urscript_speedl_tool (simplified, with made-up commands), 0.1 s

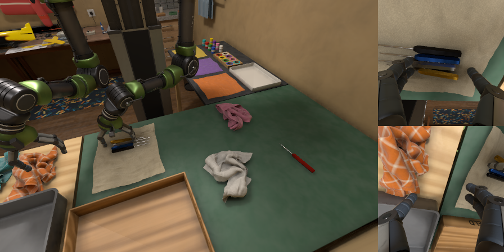R -510 468 342, 7 100 5, 78 -9 63, 95, tips 0 -56 146, 12 55 147, -12 55 146. L -332 567 496, -2 100 0, -95 -2 -30, 105, tips 0 62 145, 12 -61 146, -12 -61 146. Base. Camera 600, -3 70 72, 100 4 0

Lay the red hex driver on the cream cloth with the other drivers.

right: speedl(in_tool([0.000, 0.000, 0.000, 0.00, 0.00, 0.00]), a=5)
right: rq_move(63)
right: set_thumb([0.000, 0.000, 0.000])
right: set_index([0.000, 0.000, 0.000])
right: set_middle([0.000, 0.000, 0.000])
left: speedl(in_tool([0.000, 0.000, -0.030, 0.00, 0.00, 0.00]), a=5)
left: rq_move(42)
left: set_thumb([0.000, 0.000, 0.000])
left: set_index([0.000, 0.000, 0.000])
left: set_middle([0.000, 0.000, 0.000])
set_base([0.000, 0.000, 0.00])
